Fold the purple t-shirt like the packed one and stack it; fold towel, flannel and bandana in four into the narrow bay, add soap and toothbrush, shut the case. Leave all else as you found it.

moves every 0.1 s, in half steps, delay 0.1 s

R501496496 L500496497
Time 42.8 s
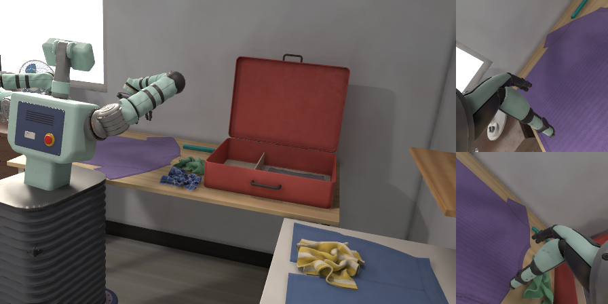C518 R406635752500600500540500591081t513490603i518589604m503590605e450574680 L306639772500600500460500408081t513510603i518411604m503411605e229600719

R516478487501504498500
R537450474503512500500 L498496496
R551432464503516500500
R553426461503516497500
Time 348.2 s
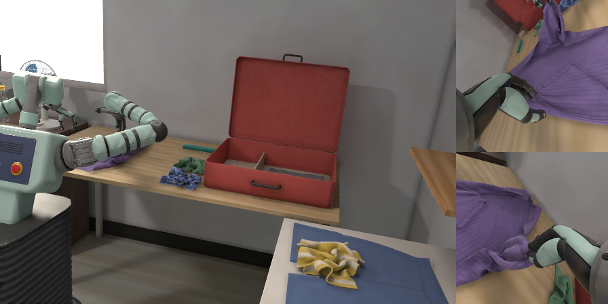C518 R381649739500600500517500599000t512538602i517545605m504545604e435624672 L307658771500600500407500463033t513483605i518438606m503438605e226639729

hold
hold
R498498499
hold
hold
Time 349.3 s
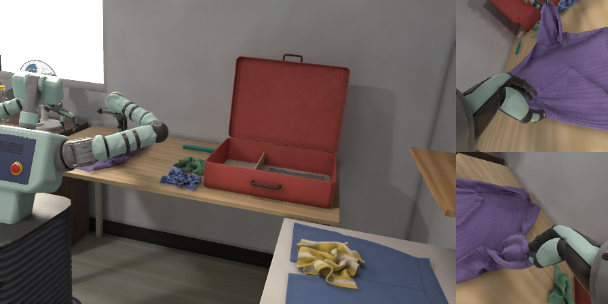C518 R384650738500600500518500598000t512538602i517545605m504545604e436625669 L310660769500600500406500465033t513483605i518438606m503438605e227640730

R537496487500506500500 L536512473500506500500
R534496487501506498500 L534510474501506498500t500499500i500501500
R534496487501506498500 L536510473500506497500
R537498487500506500500 L534512471498506499500
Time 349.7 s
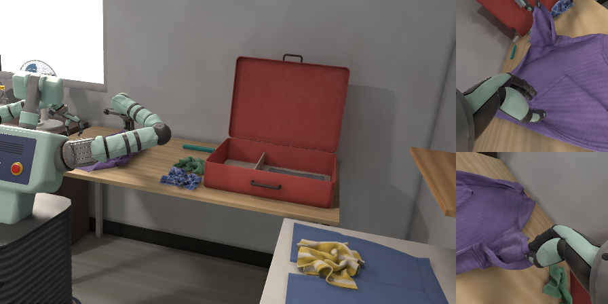C518 R393650736500600501523499597000t512538602i517545605m504545604e440624662 L318663763500600501405500469033t513483605i518438606m503438605e231642732

R537506487 L529518475500506500500
R534516487 L525522479500504500500
R533518488 L524524481500504500500
R533518488 L521526481500504500500
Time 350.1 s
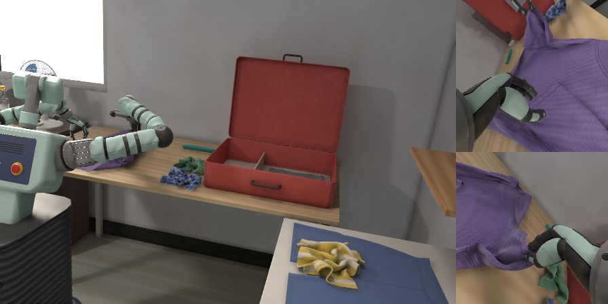C518 R401652733499600501525500597000t512538602i517545605m504545604e443625655 L325667758500600500404500473031t513483605i518439606m503439605e235645733

R534520487 L522526479500506500500
R534520487 L522524479
R533518488 L522524479501504498500
R530516489 L520522483501504498500
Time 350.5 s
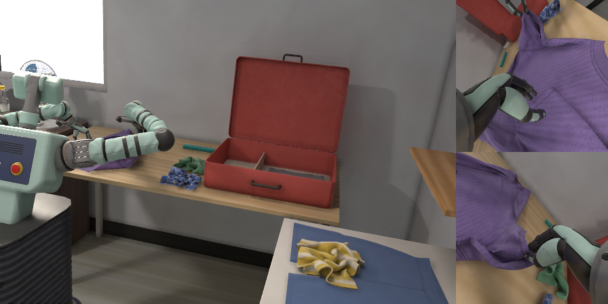C518 R409657731500600501525500597000t512538602i517545605m504545604e445626647 L330674754500600500403500476031t513483605i518439606m503439605e239648734

R518508491 L512514489
hold
R498496499
hold
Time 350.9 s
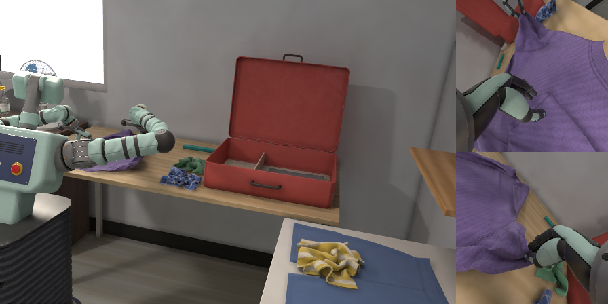C518 R413660730500600501525499597000t512538602i517545605m504545604e445625643 L334677752500600501402500478031t513483605i518439606m503439605e241651734

hold
hold
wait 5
L498516499500502500500
L500534500
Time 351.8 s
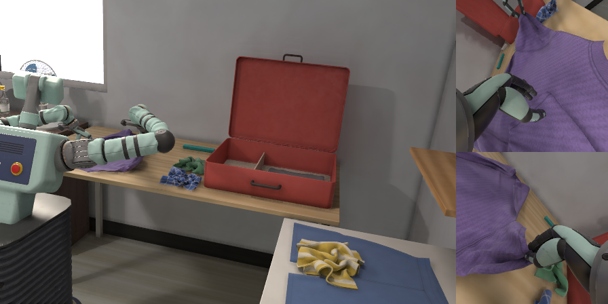C518 R413660730500600501525500597000t512538602i517545605m504545604e445625643 L333677752500600501402500478031t513483605i518439606m503439605e241651734

L500538500497500500500
L500536500
L501520498
hold
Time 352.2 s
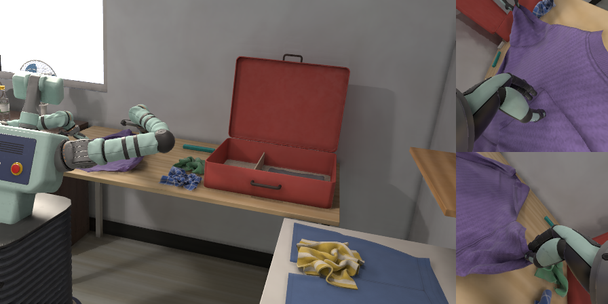C518 R413660730500600501525500597000t512538602i517545605m504545604e445625643 L334686752500600499402500479031t513483605i518439606m503439605e241656733

hold
L497498497
hold
hold
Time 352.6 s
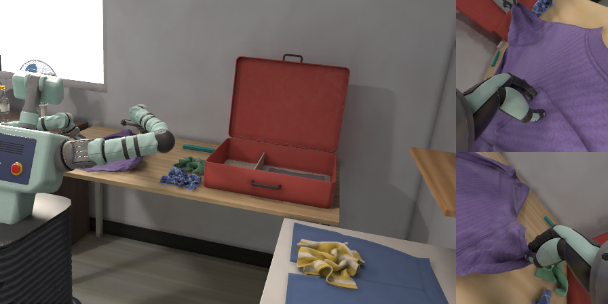C518 R413660730500600501525500597000t512538602i517545605m504545604e445625643 L334687752500600499402500479031t513483605i518439606m503439605e241657733

L498498499
hold
L498498499
L498500499
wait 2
L498500499
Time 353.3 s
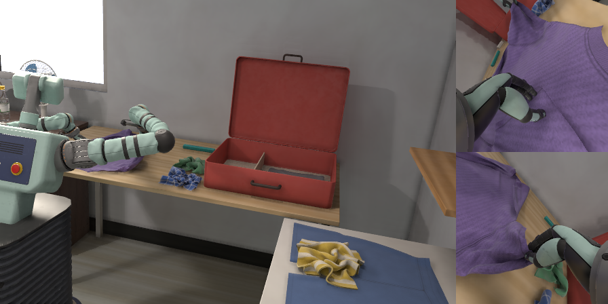C518 R413660730500600501525500597000t512538602i517545605m504545604e445625643 L334687752500600499402500479031t513483605i518439606m503439605e241657733

hold
Li500500499
L498500499
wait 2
Lt500498500i500501500m500502500
L498500499t500496499m500501500
L501500498t501486497i499507499m500504499
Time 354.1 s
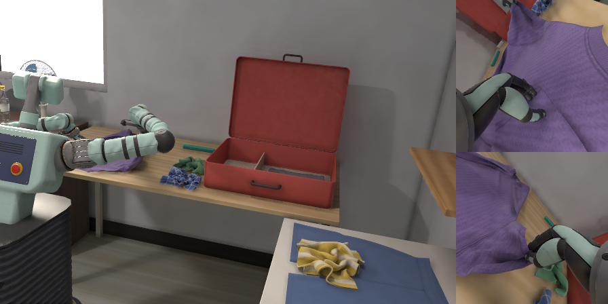C518 R413660730500600501525500597000t512538602i517545605m504545604e445625643 L334687752500600499402500479030t513482605i518439605m503440605e241657733

L503500500t502477493i499513497m500508498
L503500500t503473490i499517495m500510497
L501500498t502479491i500514495m501509497
L501500498t501487495i500510497m501507498
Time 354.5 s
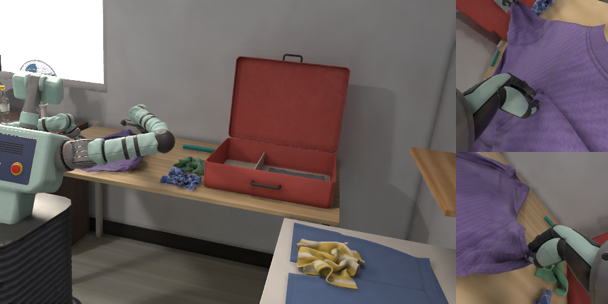C518 R413660730500600501525500597000t512538602i517545605m504545604e445625643 L335688753500600499402500479001t514463599i517450603m503448603e242657733

L504498498i500511496m500505499
L504500498t501487494i500512496m500505499
L503502500t501486494i500514496m500506499
L503500500t501486493i499514495
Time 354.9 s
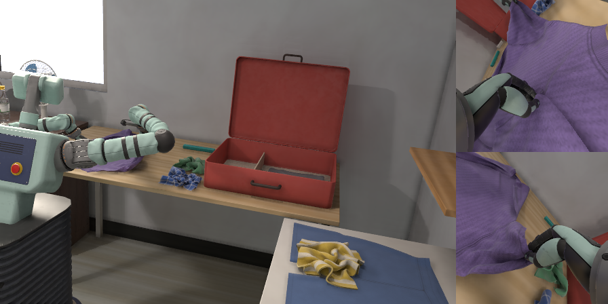C518 R413660730500600501525499597000t512538602i517545605m504545604e445625643 L336688753500600499402500479000t515462600i518449603m504451603e243658733

L503502500t501484492i499515494m500506498
L503502500t501483492i499515494m500507498
L503502500
L503502500t501482491
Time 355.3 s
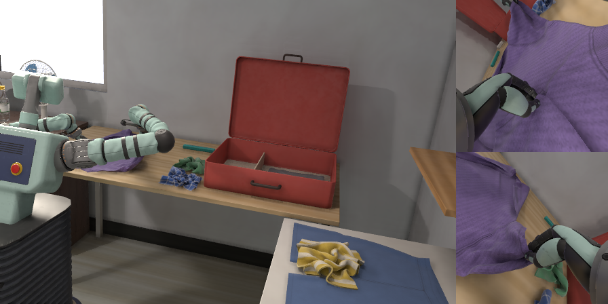C518 R413660730500600501525499597000t512538602i517545605m504545604e445625643 L336688753500600499402500479000t515463601i519450604m504452604e243658733

L503502500t501481491i498516493m500507497
L504502498
hold
L500500500i499517493
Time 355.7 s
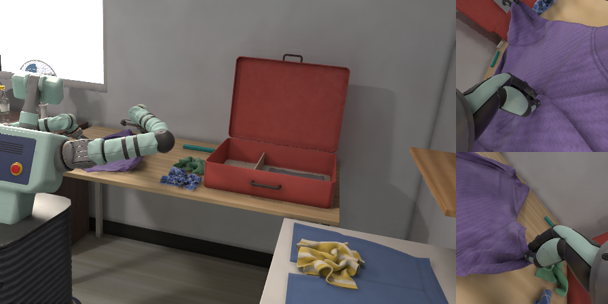C518 R413660730500600501525499597000t512538602i517545605m504545604e445625643 L337688753500600499402500479000t514462601i518450604m503453604e244658733

Lt502481490
hold
Lm501507497
Lt501480490i498518492
hold
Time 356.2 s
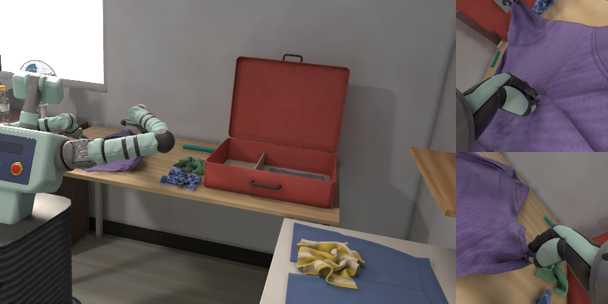C518 R413660730500600501525499597000t512538602i517545605m504545604e445625643 L337688753500600499402500479000t515463602i518450605m503453604e244657733

hold
L490484500
L480464502
L476454504m501508496
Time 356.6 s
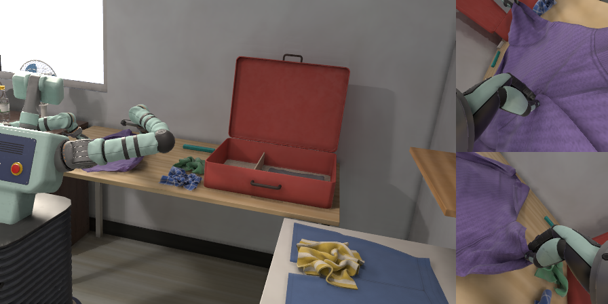C518 R413660730500600501525500597000t512538602i517545605m504545604e445625643 L336686753500600499402500479000t513462602i514450605m503453604e244657733

L476452501503500500500t503480489
L476454501
L477454502
L472454505
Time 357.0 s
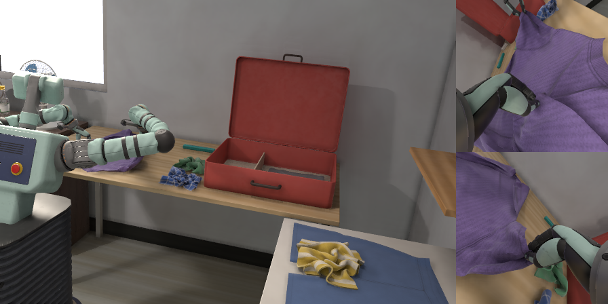C518 R413660730500600501525499597000t512538602i517545605m504545604e445625643 L331676754500600501402500479000t513462602i514450605m504453604e240651734

L467458509
L465458508
L465458508
L464458506
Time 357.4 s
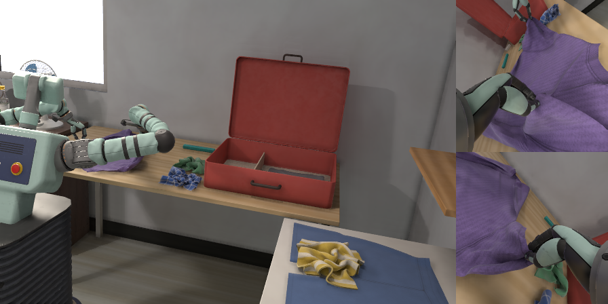C518 R413660730500600501525500597000t512538602i517545605m504545604e445625643 L324667756500600500402500479000t513462602i514450605m504453604e235645733

L465458508
L465458508
L465458508
L465458508
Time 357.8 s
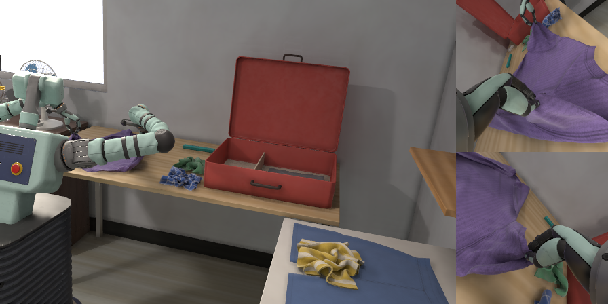C518 R413660730500600501525500597000t512538602i517545605m504545604e445625643 L317658758500600500402500479000t513462602i514450605m504453604e230640731

L468460504
L479474503
hold
hold
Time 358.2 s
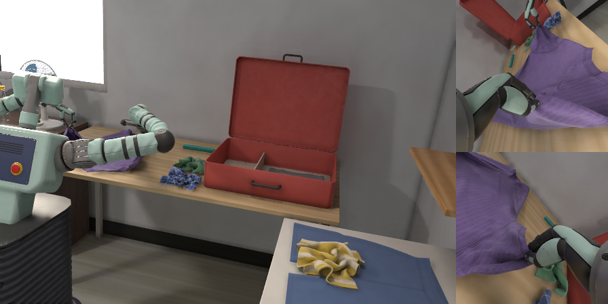C518 R413660730500600501525499597000t512538602i517545605m504545604e445625643 L311652760500600500402500479000t513462602i514450605m504453604e226636729

L500498497
hold
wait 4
L500496497
L507488498
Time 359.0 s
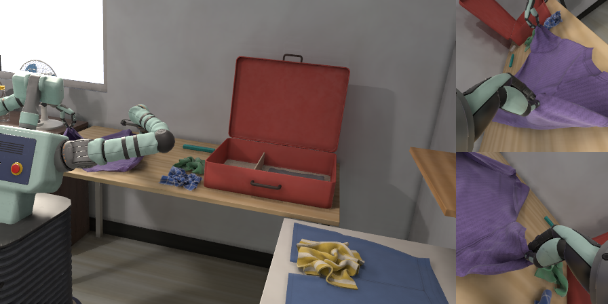C518 R413660730500600501525500597000t512538602i517545605m504545604e445625643 L311652759500600500402500479000t513462602i514450605m504453604e227636729

L514478499
L517474498
L518478497
L524496494
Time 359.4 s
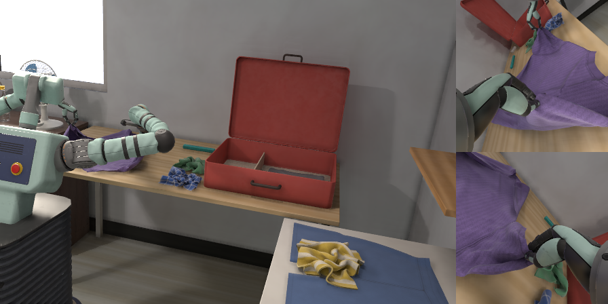C518 R413660730500600501525500597000t512538602i517545605m504545604e445625643 L315648760500600500402500479000t513462602i514450605m504453604e230634731

L530516491
L533524491
L533526491
L532526493
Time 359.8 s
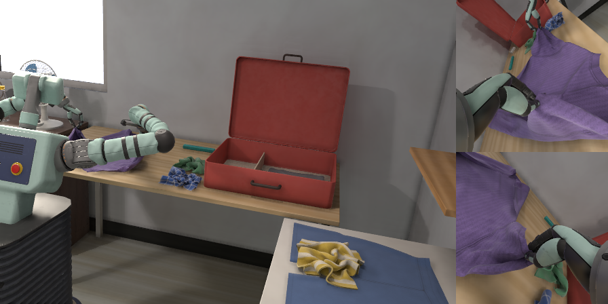C518 R413660730500600501525500597000t512538602i517545605m504545604e445625643 L322652758500600500402500479000t513462602i514450605m504453604e234635733

L533524491
L532526490
L530526491
L530530491
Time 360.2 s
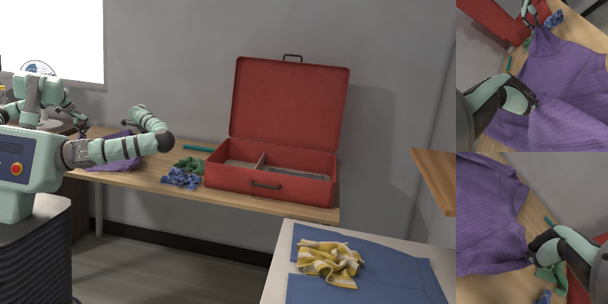C518 R413660730500600501525500597000t512538602i517545605m504545604e445625643 L329658757500600500402500479000t513462602i514450605m504453604e239638734

L528534492
L525534492
L525534492
L525534492
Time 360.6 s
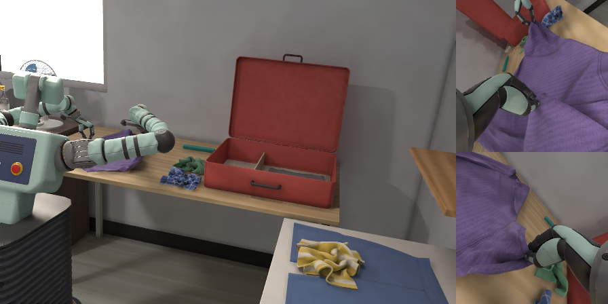C518 R413660730500600501525500597000t512538602i517545605m504545604e445625643 L336666756500600500402500479000t513462602i514450605m504453604e244643735

L526534493
L526534493
L524534494
L525536492
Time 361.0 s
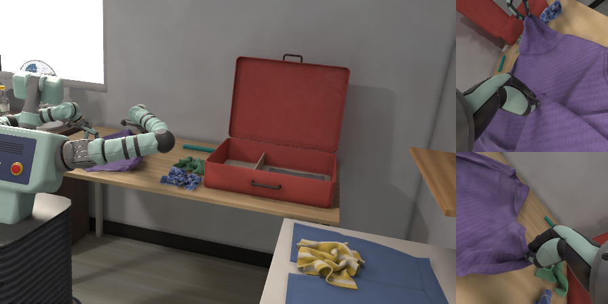C518 R413660730500600501525500597000t512538602i517545605m504545604e445625643 L342675754500600500402500479000t513462602i514450605m504453604e249648736

L525536492
L525534492
L524532494
L514518496
